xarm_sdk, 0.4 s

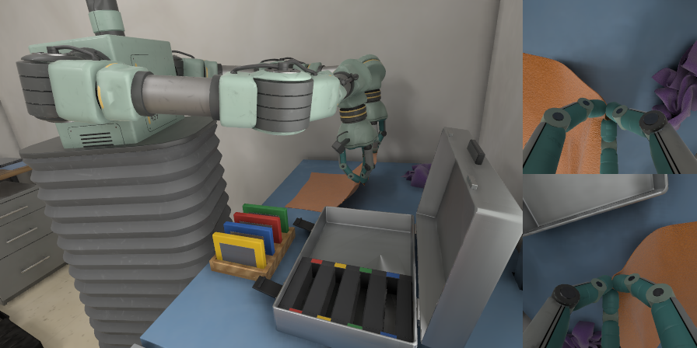R 576 37 906, 13 3 -99, -44 90 -3, 1, tips 0 -4 147, 7 7 147, -9 6 143. L 655 273 905, 7 -2 -100, 89 45 6, 4, tips 0 3 146, 9 -8 146, -12 -9 144. Base. Camera 444 -681 1204, -16 92 -35, 99 12 -11
right.set_servo_cartesian([575.8, 37.0, 905.6, -178.3, 7.7, -153.5])
right.set_gripper_position(6)
right.move_thumb(0.0, -4.5, 147.2)
right.move_index(7.2, 7.5, 147.1)
right.move_middle(-8.7, 6.1, 142.9)
left.set_servo_cartesian([654.5, 273.2, 904.7, 176.8, 3.0, 116.6])
left.set_gripper_position(24)
left.move_thumb(0.0, 3.0, 146.4)
left.move_index(9.2, -7.7, 146.3)
left.move_middle(-12.5, -8.5, 144.4)
base.move(0.0, 0.0, 0.0)

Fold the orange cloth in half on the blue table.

right.set_servo_cartesian([579.9, 36.6, 1018.0, -176.0, 16.4, -152.5])
right.set_gripper_position(0)
right.move_thumb(0.0, 7.8, 140.2)
right.move_index(-7.6, -4.4, 137.5)
right.move_middle(-3.1, 1.9, 139.4)
left.set_servo_cartesian([656.4, 273.8, 1018.8, 173.3, 6.2, 116.8])
left.set_gripper_position(0)
left.move_thumb(0.0, -8.0, 139.6)
left.move_index(-4.5, 2.4, 138.2)
left.move_middle(-5.0, -2.6, 140.1)
base.move(0.0, -0.1, 0.0)
